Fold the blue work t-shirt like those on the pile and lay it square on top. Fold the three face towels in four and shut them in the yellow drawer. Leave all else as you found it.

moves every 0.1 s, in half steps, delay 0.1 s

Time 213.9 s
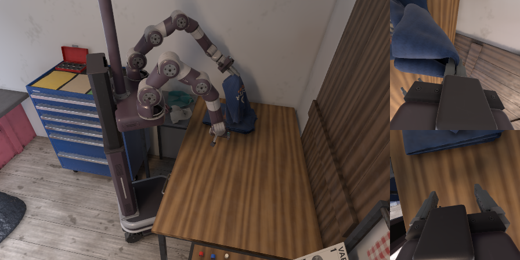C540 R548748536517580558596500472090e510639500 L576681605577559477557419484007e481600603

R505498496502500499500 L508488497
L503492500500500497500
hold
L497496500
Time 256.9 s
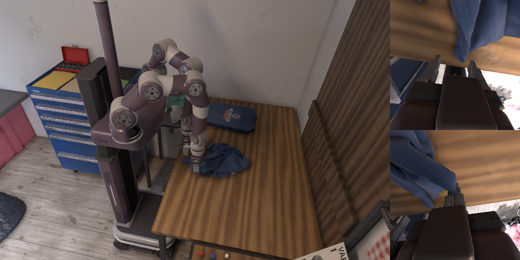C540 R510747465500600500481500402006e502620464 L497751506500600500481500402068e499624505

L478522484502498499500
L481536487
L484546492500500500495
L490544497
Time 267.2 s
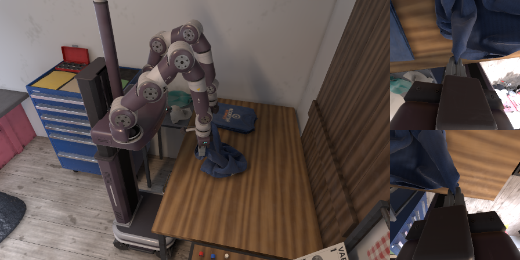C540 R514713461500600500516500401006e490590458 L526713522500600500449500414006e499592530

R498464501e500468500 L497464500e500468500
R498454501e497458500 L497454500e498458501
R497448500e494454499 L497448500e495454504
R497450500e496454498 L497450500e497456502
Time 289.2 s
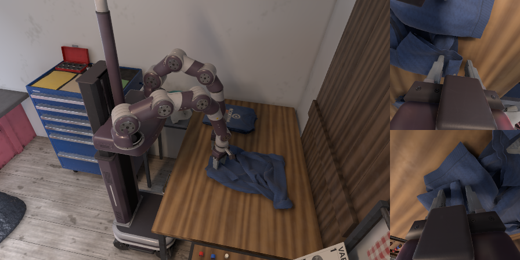C540 R543761488500600500572500570050e508645477 L544764524500600500402500518053e518642529

hold
R499498498502502499503
hold
R499498498500500500500
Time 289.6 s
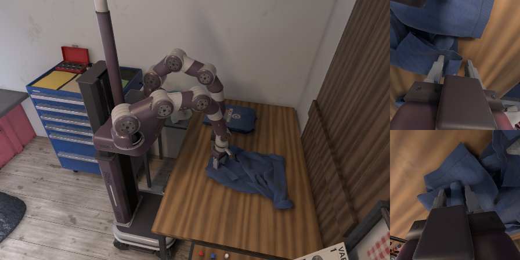C540 R543762488500600500572500570049e508645477 L544764524500600500402500518053e518642529

hold
hold
R497498500500500500490 L497498500500500500460
R497498500500500500490 L497498500500500500460
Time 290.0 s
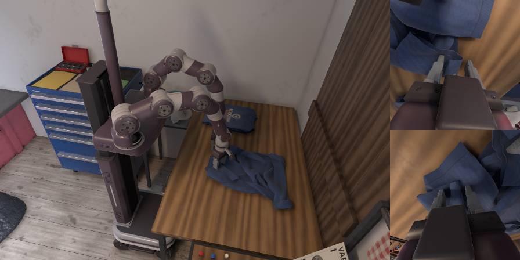C540 R543762488500600500572500570049e508645477 L544764524500600500402500518053e518642529

R497498500500500500490 L499498498500500500460
R497498500500500500460 L499498498500500500494
hold
hold
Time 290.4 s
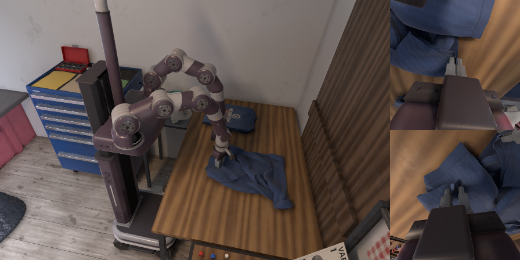C540 R543761488500600500572500570005e508645477 L544764524500600500402500518006e518642529

hold
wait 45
R499494498500502500500 L498494501
R497486500500506500500 L498486501
R496476498502510499500 L498476504500502500500
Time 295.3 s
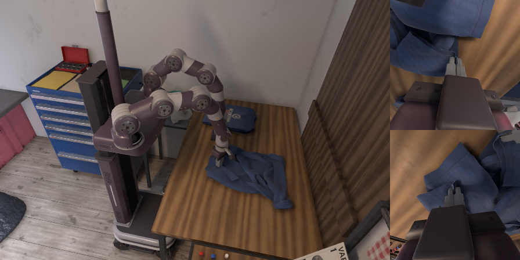C540 R543761488500600500572500569004e508645477 L544764524500600500402500518005e518641529

R494466495500516500500 L499468508
R490458490500522500500 L498466511
R488454487500526500500 L498466514500498500500
R485456483500530500500 L499472518500494500500
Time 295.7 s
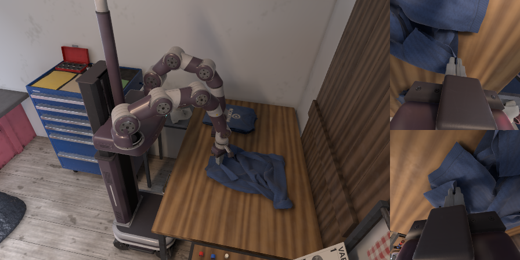C540 R542754487501600501580499560004e507637476 L544758526500600500402500519005e517636531

R485458479498532501500 L498480521500492500500
R484462472498532501500 L498486521500492500500
R482464466501532502500 L496488522501492502500
R479466461501532502500 L496488525501490502500
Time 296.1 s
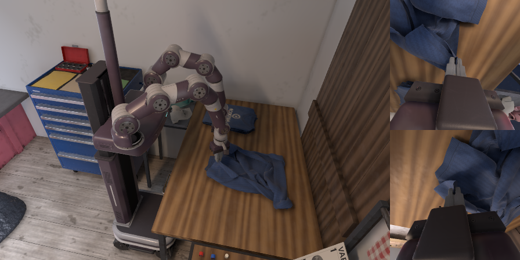C540 R539745482501600500592499540004e504628473 L544753530501600500401501514005e516632534

R477468455498532501500 L496488528500490500500
R476472450498530501500 L496490528500492500500
R474476447500530500500 L495492531500492500500
R477482452500526500500 L496496528502492499500
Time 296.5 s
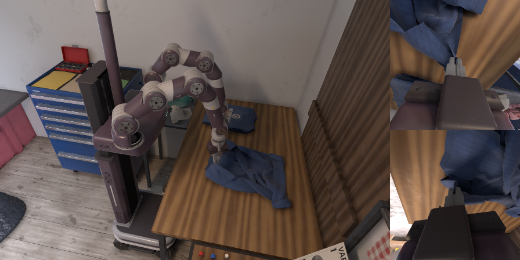C540 R535738473501600500599499516004e502620466 L544751536500600499400500507005e516630539

R481488460498520501500 L495496521502494499500
R486492471498514501500 L498496514500496500500
R493496483500508500500 L499498508
R494496492
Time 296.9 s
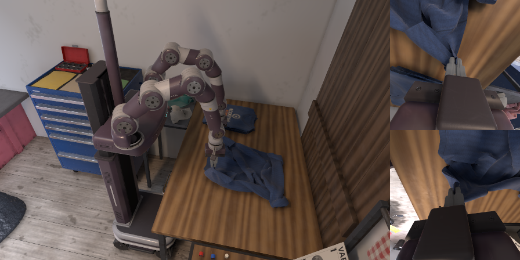C540 R531736464501600500600499500004e500616460 L543750541500600499400500502005e515629542

hold
hold
L497498500
hold
R496500495500502500500 L498498501
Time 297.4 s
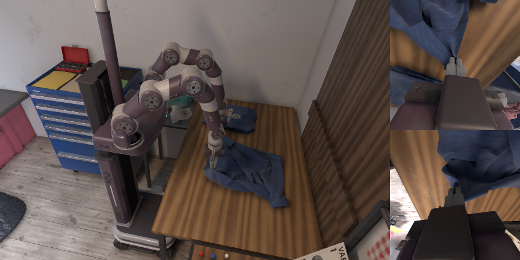C540 R530735463501600500600499499004e500615460 L543750542500600499400500503005e515629543

R495500489 L498498504
R490498480500504500500 L496498508500504500500
R484498467500508500500 L495498511500508500500
R479502454498512501500 L493498515502510499500
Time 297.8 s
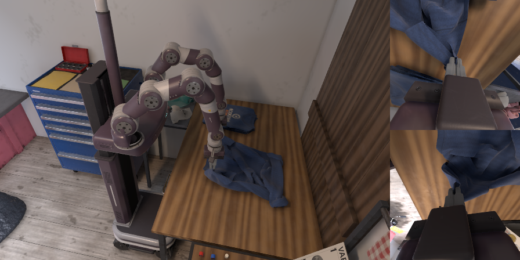C540 R529736460500600500600500496004e500615458 L543751543500600499400500505005e515629543

R473504443498514501500 L491498521502512499500
R470506435500516500500 L489498523500514500500
R470508435500516500500 L486498522501514502500
R470510438497516500500 L485496523503514500500
